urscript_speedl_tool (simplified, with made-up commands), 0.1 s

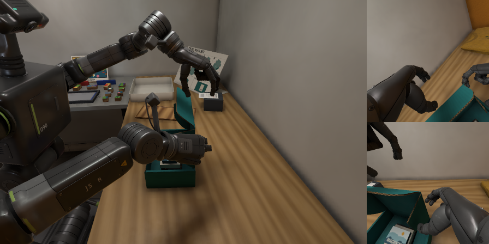R 15 362 468, -1 71 71, 100 0 1, 57, tips 16 7 124, 24 79 125, 6 80 125, -10 40 66, -21 39 59. L 50 228 567, 17 99 -4, -97 17 20, 60, tips 14 -9 124, 23 -84 125, 6 -84 126, -10 -40 66, -22 -39 60. Base. Camera 539, 0 51 86, 100 1 0

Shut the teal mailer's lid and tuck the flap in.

right: speedl(in_tool([-0.091, 0.014, -0.164, 0.29, -0.22, -0.26]), a=5)
right: rq_move(112)
right: set_thumb([-0.004, 0.025, 0.002])
right: set_index([0.000, 0.000, 0.000])
right: set_middle([0.000, 0.000, 0.000])
right: set_ring([0.000, 0.000, 0.000])
right: set_little([0.000, 0.000, 0.000])
left: speedl(in_tool([-0.003, 0.003, 0.004, 0.00, 0.00, 0.00]), a=5)
left: rq_move(94)
left: set_thumb([0.000, 0.000, 0.000])
left: set_index([0.000, 0.000, 0.000])
left: set_middle([0.000, 0.000, 0.000])
left: set_ring([0.000, 0.000, 0.000])
left: set_little([0.000, 0.000, 0.000])
set_base([0.000, 0.000, 0.00])
